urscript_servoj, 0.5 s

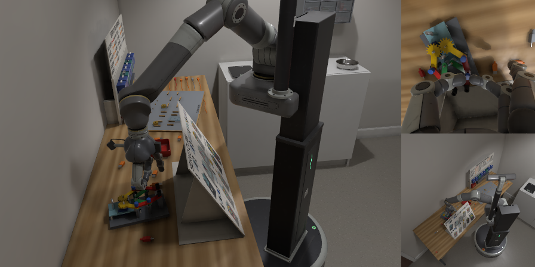R joints -92 52 -20 82 8 57 112, 180 638 943, -1 3 -100, 46 -89 -3, 5, tips 0 -16 158, 30 95 177, 0 12 160, -30 94 176. Torso joints 850. Base. Camera -486 1220 1611, 52 -70 -50, -81 -58 -4
servoj([-1.6090, 0.9080, -0.3566, 1.4270, 0.1380, 0.9933, 1.9509])
rq_move(246)
set_thumb([0.000, -0.016, 0.158])
set_index([0.030, 0.095, 0.177])
set_middle([0.000, 0.012, 0.160])
set_ring([-0.030, 0.094, 0.176])
set_torso([0.850])
set_base([0.000, 0.000, 0.0000])

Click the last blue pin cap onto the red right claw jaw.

servoj([-1.6067, 0.9279, -0.3542, 1.4174, 0.1436, 0.9889, 1.9572])
rq_move(255)
set_thumb([0.000, -0.010, 0.155])
set_middle([0.000, 0.003, 0.155])
set_ring([-0.030, 0.094, 0.177])
set_base([0.000, 0.000, -0.0001])
